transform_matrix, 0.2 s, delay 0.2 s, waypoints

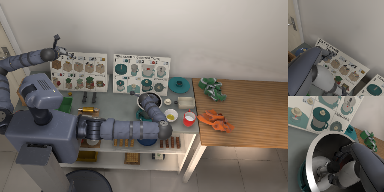R 461 -492 124, 0 -1 -100, 89 -45 1, 36, tips 15 21 124, 24 72 125, 6 73 125, -10 41 65, -21 39 60. L 568 25 450, 47 -59 -66, -67 -72 17, 96, tips 15 12 123, 21 -106 124, 4 -106 125, -13 -107 122, -28 -104 102. Base. Camera -536 -444 1460, 63 0 -78, 5 -100 5
right matrix: 0.453 0.892 0.003 0.461 0.892 -0.453 -0.007 -0.492 -0.004 0.006 -1.000 0.124; gripper: 0.036; thumb: 0.015 0.021 0.124; index: 0.024 0.072 0.125; middle: 0.006 0.073 0.125; ring: -0.010 0.041 0.065; little: -0.021 0.039 0.060
left matrix: 0.578 -0.668 0.469 0.568 -0.360 -0.725 -0.587 0.025 0.732 0.170 -0.659 0.450; gripper: 0.096; thumb: 0.015 0.012 0.123; index: 0.021 -0.106 0.124; middle: 0.004 -0.106 0.125; ring: -0.013 -0.107 0.122; little: -0.028 -0.104 0.102
base: 0.000 0.000 0.000

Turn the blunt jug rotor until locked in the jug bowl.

right matrix: 0.451 0.893 0.006 0.461 0.893 -0.451 -0.005 -0.492 -0.002 0.007 -1.000 0.123; gripper: 0.028; thumb: 0.015 0.025 0.124; index: 0.024 0.067 0.125; middle: 0.006 0.069 0.125; ring: -0.010 0.040 0.065; little: -0.021 0.039 0.059
left matrix: 0.578 -0.667 0.469 0.569 -0.360 -0.725 -0.587 0.026 0.732 0.171 -0.660 0.450
